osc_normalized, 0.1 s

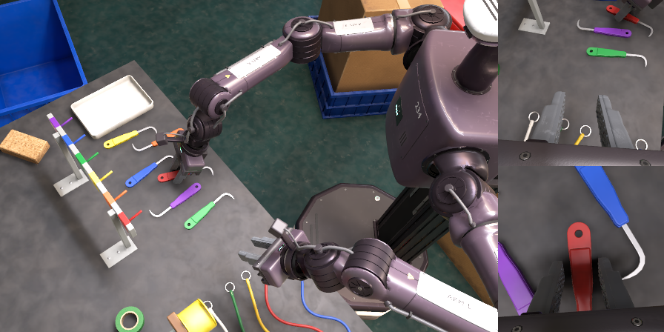R 672 41 17, 37 14 -92, 35 -94 0, 34. L 473 307 201, 59 -36 -72, -61 -79 -11, 32. Camera 528 615 1088, -4 -49 -87, -100 -4 7

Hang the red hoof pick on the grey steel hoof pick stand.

[0.000, 0.000, 0.000, 0.000, 0.000, 0.000, 0.99, 0.000, 0.000, 0.000, 0.000, 0.000, 0.000, 0.42]
